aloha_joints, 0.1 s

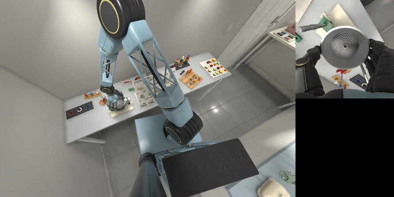R joints -27 44 21 121 -41 23 -65, 449 379 129, 0 -1 -100, -83 56 0, 132, tips 0 -79 177, 30 70 179, 0 76 177, -30 69 179. Torso joints 702. Base. Camera 1 189 983, 44 -10 -89, -22 -97 0
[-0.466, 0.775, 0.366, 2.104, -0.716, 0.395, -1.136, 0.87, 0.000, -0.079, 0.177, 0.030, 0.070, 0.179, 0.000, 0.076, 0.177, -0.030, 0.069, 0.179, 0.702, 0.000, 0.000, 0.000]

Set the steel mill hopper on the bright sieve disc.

[-0.465, 0.777, 0.366, 2.104, -0.715, 0.395, -1.137, 0.77, 0.000, -0.073, 0.179, 0.030, 0.070, 0.179, 0.000, 0.067, 0.180, -0.030, 0.071, 0.179, 0.702, 0.000, 0.000, 0.000]
